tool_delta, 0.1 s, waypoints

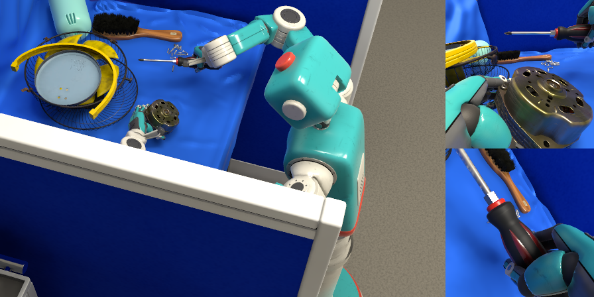R -4 1384 1238, -17 99 -4, -24 0 97, 0, tips 12 26 78, 13 38 80, 3 33 78, -7 34 78, -18 42 71. L -101 1415 1096, 57 63 53, 49 25 -83, 63, tips 9 16 76, 14 -72 81, 3 -71 82, -9 -72 79, -19 -66 69. Camera 1457, 4 81 58, 100 -4 0

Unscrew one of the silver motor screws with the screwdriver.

R500500500500500499501t500524485i500481491m500499500r500497499l499496499 L500501501500500500500t500500500i500504501m500504501r500500500l500500500
